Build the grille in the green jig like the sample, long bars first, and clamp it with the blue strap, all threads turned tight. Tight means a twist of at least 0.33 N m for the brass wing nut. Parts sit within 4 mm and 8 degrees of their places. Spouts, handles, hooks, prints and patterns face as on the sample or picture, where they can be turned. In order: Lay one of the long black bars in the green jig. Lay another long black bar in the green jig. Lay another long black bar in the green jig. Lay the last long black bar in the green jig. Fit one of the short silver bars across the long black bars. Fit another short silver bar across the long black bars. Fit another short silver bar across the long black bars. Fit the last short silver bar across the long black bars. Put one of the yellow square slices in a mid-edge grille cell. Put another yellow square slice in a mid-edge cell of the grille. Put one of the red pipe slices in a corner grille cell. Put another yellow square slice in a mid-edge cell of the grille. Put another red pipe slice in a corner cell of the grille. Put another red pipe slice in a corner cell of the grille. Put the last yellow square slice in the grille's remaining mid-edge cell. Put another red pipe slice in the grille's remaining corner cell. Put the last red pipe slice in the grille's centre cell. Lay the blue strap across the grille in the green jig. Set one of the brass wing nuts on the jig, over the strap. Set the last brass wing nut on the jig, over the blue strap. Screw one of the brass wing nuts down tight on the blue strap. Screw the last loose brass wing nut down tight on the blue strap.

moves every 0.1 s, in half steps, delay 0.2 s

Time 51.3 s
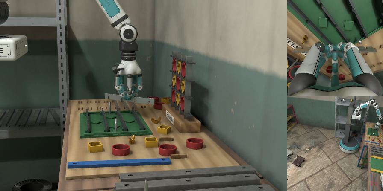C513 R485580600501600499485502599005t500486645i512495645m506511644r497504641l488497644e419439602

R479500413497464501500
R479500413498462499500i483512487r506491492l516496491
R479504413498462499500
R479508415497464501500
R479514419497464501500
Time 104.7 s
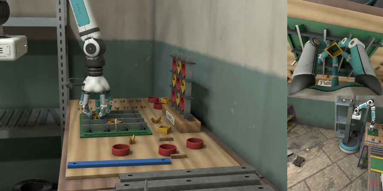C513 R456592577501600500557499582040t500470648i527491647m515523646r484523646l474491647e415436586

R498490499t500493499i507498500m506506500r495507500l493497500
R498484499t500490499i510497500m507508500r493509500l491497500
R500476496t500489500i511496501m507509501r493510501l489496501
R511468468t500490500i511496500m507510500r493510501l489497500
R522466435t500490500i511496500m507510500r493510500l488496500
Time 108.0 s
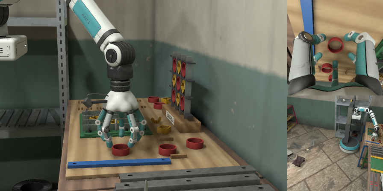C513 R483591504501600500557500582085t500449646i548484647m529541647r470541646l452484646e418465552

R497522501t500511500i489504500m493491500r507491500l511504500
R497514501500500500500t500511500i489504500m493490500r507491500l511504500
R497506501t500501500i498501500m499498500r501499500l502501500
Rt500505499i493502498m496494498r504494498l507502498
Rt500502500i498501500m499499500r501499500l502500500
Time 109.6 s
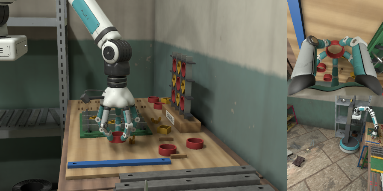C513 R480590511500600500557500582049t500467646i531490646m519526646r481526645l469490645e418459555

R456482601
R455486600
R455490600
R455496598
R458504593
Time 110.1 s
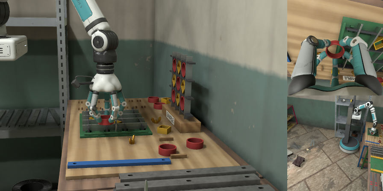C513 R469584538500600499557500582049t500467646i531490646m519526646r481526645l469490645e413441568

R467514575
R476520555
R486516529
R493510510
Rl512503496
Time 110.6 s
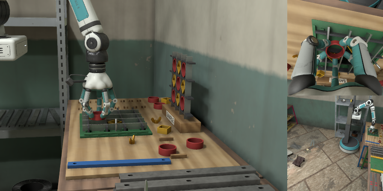C513 R459587561500600499557500582049t500467646i531490646m519526646r481526645l469490645e412436578

hold
R498498499
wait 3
R498498499
hold
R498500499
hold
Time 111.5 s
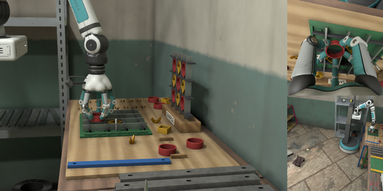C513 R459588561500600500557500582049t500467646i531490646m519526646r481526645l469490646e413436579

R498498499
hold
R498498499
R496502500
R496506500m493488494r506491496l512504495
R496510500
R498510499
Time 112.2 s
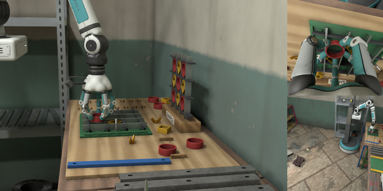C513 R459589561500600500557500582049t500467646i531490646m519526646r481526645l469490646e413437578

R498510499
R498510499
R497506501
R497502501
hold
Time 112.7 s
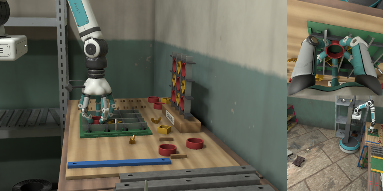C513 R458592561500600500557500582049t500467646i531490646m519526646r481526645l469490646e415439578

hold
Rt500504499i494503498m497494498r503495499l506502498
R498500499t500501500i499500500m500499500r500499500l501500500
Rt500499500i501500500m500501500r500501500l499500500
Rm500501500r500501500
R497500501t500499500i501500500m501501500r500501500l499500500
Rt500499500i501500500m501501500r499501500l499500500
R497496501t500495500i505498500m504504500r497504500l495498500
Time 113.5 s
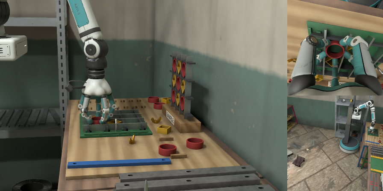C513 R459592561500600500557500582052t500466646i532489646m520527646r480527646l468489646e415439578

R497492501t500489500i511497500m507509500r493509500l489497500
R498480499t500489500i512496500m507509500r494509500l489497500
R504470500i508498501m504506501r496506501l493498501
R535464497500492500500
R571462494500484500500
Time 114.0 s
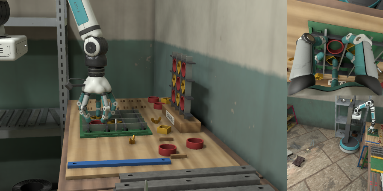C513 R458590561500600500557500582069t500456646i540487646m525534646r475534646l459487646e413437578

R595472492500480500500
R604486492500478500500
R605496492500476500500
R604500492499476497500
R604504492499478497500
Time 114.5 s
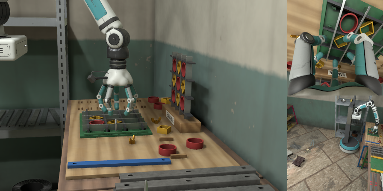C513 R481583559500600500543500590076t500453646i544486647m527537647r473537647l456486647e417441580

R604510490501478498500
R602516491501478498500
R595520492499480497500
R576522494499484497500
R553524496500488500500
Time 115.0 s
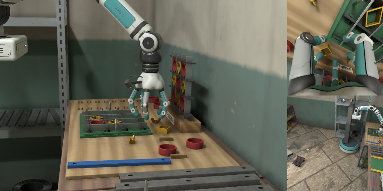C513 R506585557500600500525500597076t500453646i544486647m527537647r473537647l456486647e429459579

R528518498
R509510500499498497500
R498502499
hold
R498498499
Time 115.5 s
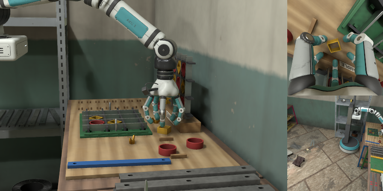C513 R519591556500600500516500599076t500453646i544486647m527537647r473537647l456486647e435475579

hold
R497500501t500501501i498501500m499498500r501498500l502501500
R497510501t500504501i495502500m497496500r503495500l506502500
R500522500t500508501i492503500m495493500r505493500l509503500
R500526500t500510500i489503500m494491500r507491500l511503500
R500522500t500511500i488503500m493490500r507491500l511503500
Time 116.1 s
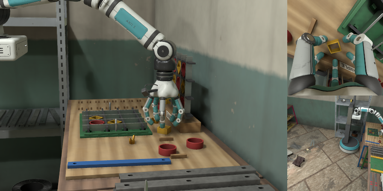C513 R519593556500600499516500599070t500456647i541487647m525535647r475534647l459487647e435475579

R497514501t500511500i488503500m493490500r507490500l511504500
Rt500511500i489504500m493491500r507491500l508503500
Rt500506500i494502500m497496500r503495500l506502500
R498498499t500506499i499500499m499499499r503496499l501500499
Rt500504498i493502497m496494497r504495497l508503497
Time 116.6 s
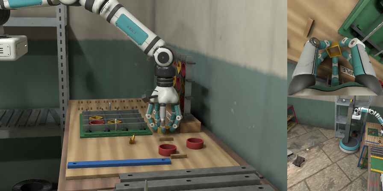C513 R519597556500600499516500599041t500470647i528491647m517523647r483523647l472491647e436480579

Rt500508496i487504494m492489494r507490494l514504494
Rt500511495i483505492m489486492r510486492l518506492
R497496501t500511495
R497486501i486503493m489489493
R494474504500502500500i486502494m489490494r508487493
R479458517500504500500
R458446533500504500500
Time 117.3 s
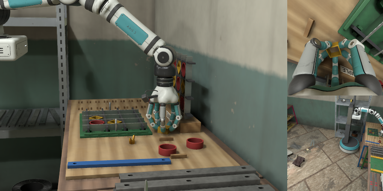C513 R519597556500600499516500599035t500473647i525493646m516520646r485521646l473491647e436479579

R439450549501506498500
R428464559500508500500i486500494m489491494
R422476562502510501500
R422484562502510501500
R424494561500508500500
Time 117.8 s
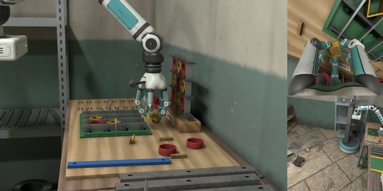C513 R507586566501600499521500598035t500473647i525493646m516520646r485521646l473491647e430458583

R431504556499508502500i486500494m488492494l517506492
R446512543501506503500
R462518529502504501500
R480516515
R491510505
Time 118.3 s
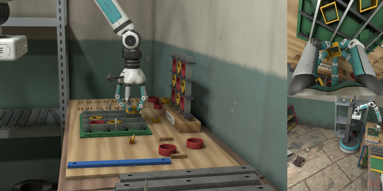C513 R490585580501600499528500596035t500473647i524493646m516520646r485521646l473491647e423445591

Ri486498495m488492494
hold
hold
R498500499499500502500
R498502499
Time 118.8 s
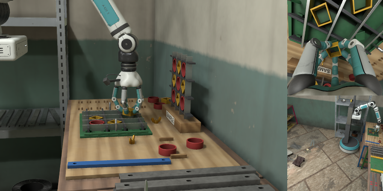C513 R487588583501600500530500596035t500473647i524493646m516520646r485521646l473491647e423445591

R498506499t500511495i486498494m487493494r509487492l518506491
R498510499
R498512499
R498512499
R498508499
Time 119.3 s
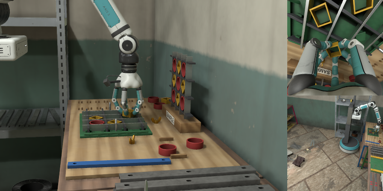C513 R487590583500600500530500596035t500473647i524493646m516520646r485520646l473491647e424447591

R498504499
hold
Ri487497494m487494494
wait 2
Rt500506498i493499498m494497498r505493497l509503496
Rt500501500i500500501m500500501r501500500l501500500
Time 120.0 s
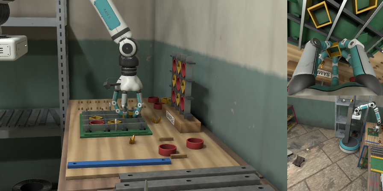C513 R487592583500600500530500596035t500473647i524493646m515520646r485520646l473491647e425448591

R497496501t500499500m500501500r500501500l499500500
Ri501500500m500501500r500501500
Rt500499499i501499499m500501499r500500499l500500499
R498498499i502499499m501502499r499500499l500500499
R498496499t500495500i506497500m503505500r497504500l496499500
R498490499t500492500i508496500m506510500r494508500l493498499
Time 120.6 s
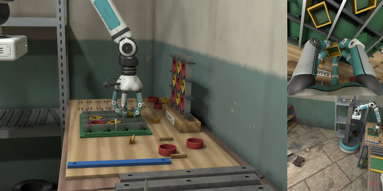C513 R486592583500600500530500596039t500471647i526493646m516521646r484522647l471490647e425448591

R498482499t500490500i511496500m507510500r493510500l491497499
R497476505t500489500i511496500m507510500r493510500l490497499
R493470534t500489500i512496501m506509501r493510500l490497500
R489468566t500489500i512496500m507510501r493510500l489496500
R491476589
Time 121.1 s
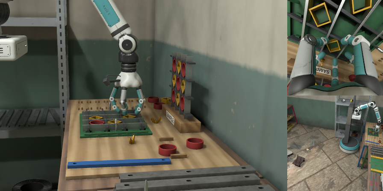C513 R486588584500600500530500596065t500459647i538488646m524532646r476532647l461487646e424446592

R496486598i505498500l495498500
R504492599
R514494597
R526498594
R539500591
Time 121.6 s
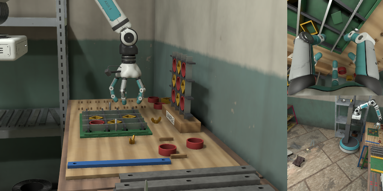C513 R486584606500600499530501596084t500450647i548485647m530541647r470541647l452484646e421442604

R551502584
R559504577
R569508568
R575510560
R576514549
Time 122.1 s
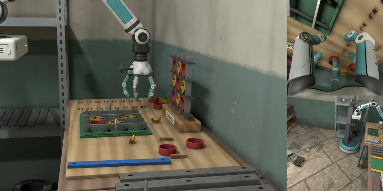C513 R499585632500600499530501596085t500450647i548484647m530541647r470541647l452484646e426450616

R574516540
R560520527
R541520515
R521514508
R508506502
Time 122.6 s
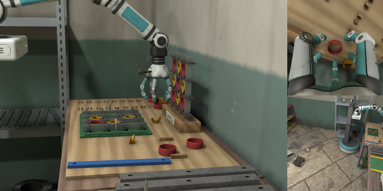C513 R518590644499600499530501596085t500450647i548484647m530541647r470541647l452484646e434471622

R501502498
hold
hold
hold
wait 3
R497496496
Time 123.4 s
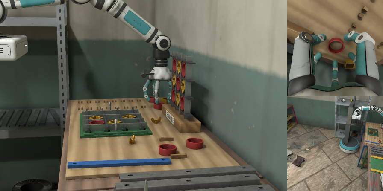C513 R520592644500600499530500596085t500450647i548484647m530541647r470541647l452484646e435476623

hold
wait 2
R497510501t500504500i497501500m498497500r502497500l503501500
R496520503503500499500t500507500i493502500m496494500r504494500l506502500
R495524502t500510500i490503500m494492500r506492500l510503500
R496522498t500511500i489504500m493490500r507491500l511504500
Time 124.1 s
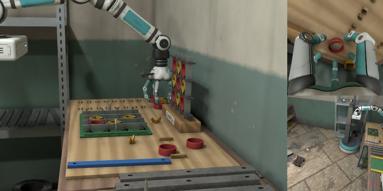C513 R520592644500600500530500596084t500450647i548485647m530541647r470541647l452484646e435477623

R499514497t500511500i488504500m492490500r507490500l511504500
R499504497t500505500i495502500m496495500r504495500l509503500
Rt500505500i495502500m496496500r503496500l505502500
Rt500502499i498501499m498498499r501498499l501500499
Rt500506498i492502497m495493497r504494497l505502497
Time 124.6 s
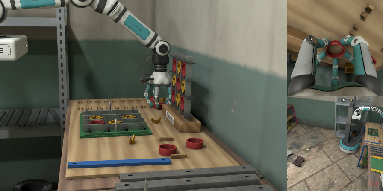C513 R520597645500600501530499596054t500465647i534489647m521528647r479529647l466489647e436480623

Rt500509496i488504495m492489494r507490495l511504495
Rt500511496i485505494m491487493r509488494l515505494
Rm491488494r509489495l514504495
R498486499i487504495
R494472495
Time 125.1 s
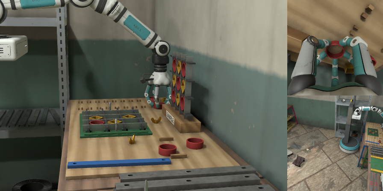C513 R520598645500600501530499596049t500468646i530490646m519526646r480526645l469490645e436480623

R471460477
R444454456l513504495
R427460439
R423472428
R428482424
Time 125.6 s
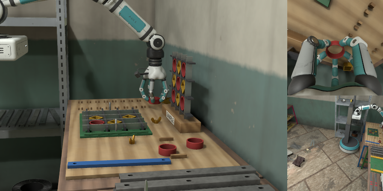C513 R514591640501600501530499596049t500468646i530490646m519526646r481526645l469490645e433467621

R432484419
R437488415
R441492410
R448496409
R455500412
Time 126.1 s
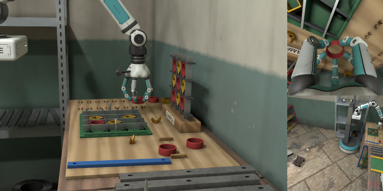C513 R493586618501600501530499596049t500468646i530490646m519526646r481526645l469490645e425448610

R468506427
R478512448
R488512470
R493508486
hold
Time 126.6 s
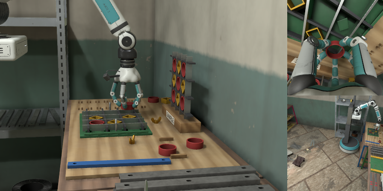C513 R485587600501600501529499596049t500468646i530490646m519526646r481526645l469490645e422443600

hold
hold
Rm492488495r507489495
hold
R499498502
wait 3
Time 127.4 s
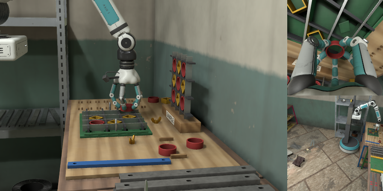C513 R484588598500600501530499596049t500468646i530490646m519526646r480526645l469490645e423444599

R498502499498500499500
R498506499
R498508499
R498510499
R496510498
R498510499
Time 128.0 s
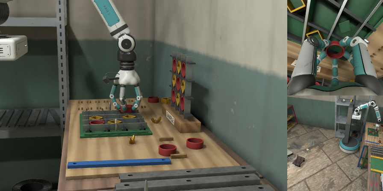C513 R484590598501600500529500596049t500468646i530490646m519526646r480526645l469490645e423445600

R498506499
R498504499
hold
hold
Rt500505498i493502498m496494498r504494498l507502498
